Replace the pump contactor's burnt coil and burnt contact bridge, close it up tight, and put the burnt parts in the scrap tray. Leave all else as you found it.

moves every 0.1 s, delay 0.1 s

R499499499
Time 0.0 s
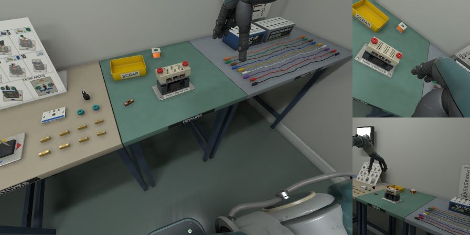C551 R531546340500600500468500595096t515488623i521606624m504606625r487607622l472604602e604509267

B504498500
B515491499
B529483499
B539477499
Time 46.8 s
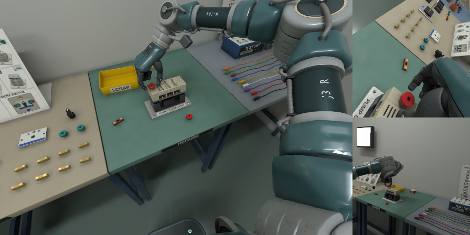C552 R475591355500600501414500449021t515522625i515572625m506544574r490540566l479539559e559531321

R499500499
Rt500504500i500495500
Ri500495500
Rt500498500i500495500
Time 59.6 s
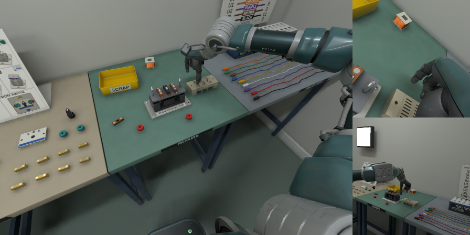C552 R512596378500600501455499589047t515505625i515589626m507544571r490541561l478540556e590537306

R456482470
R461485473r500501501
R468491477r500501501l500500501
R479503485r500501501
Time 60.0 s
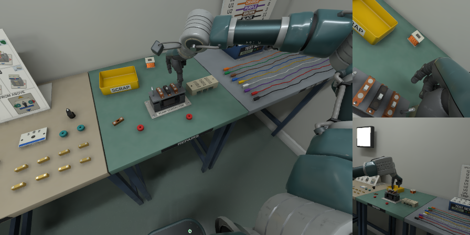C552 R494589366500600501455499589047t515505625i515589626m506544574r490539565l479539559e582530311

R488511492
R495511496
hold
hold
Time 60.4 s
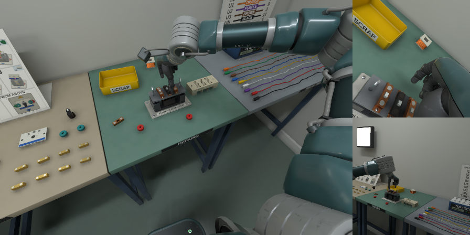C552 R488592362500600501455499589047t515505625i515589626m506544574r490540566l478539560e578530313

hold
Ri501501500m500500501
Rt500496500i502505500m499501512
Rt500490500i505511500m498514535
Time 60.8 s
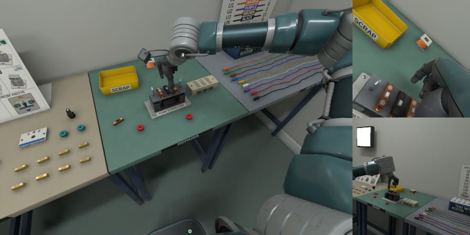C552 R488592362500600501455499589048t515504625i516591626m506543578r490540566l478539560e578530313

Rt501486499i506514499m499544546
Rt501488499i507511499m501557535
Ri504505499m502542513
Rt500497499m501523501
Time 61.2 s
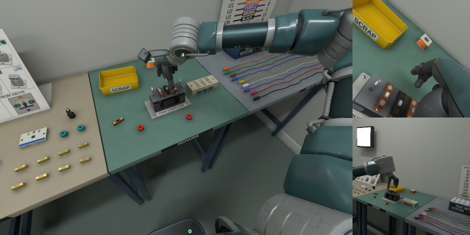C552 R488592362500600501455499589094t515490624i523605624m506593626r490540566l478539560e578530313

hold
hold
hold
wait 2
R500506498t500506501i500498500m500498500
